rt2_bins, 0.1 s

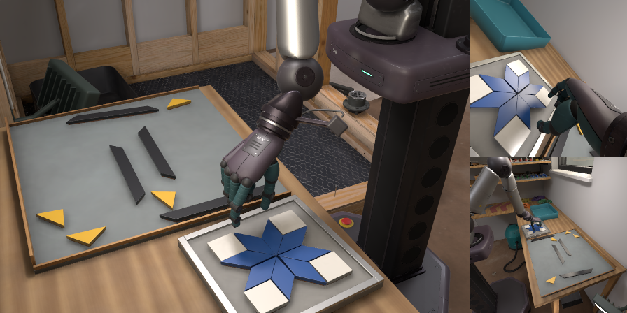R 490 248 71, 8 3 -100, 93 37 8, 38, tips 15 10 124, 15 83 125, 7 43 74, -10 41 66, -21 39 60. Base. Camera 794 858 650, -34 -75 -57, -91 41 0

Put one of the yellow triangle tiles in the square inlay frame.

0 138 111 128 127 129 136 155 128 128 128 128 128 128 128 128 128 128 128 128 128 128 128 128 128 128
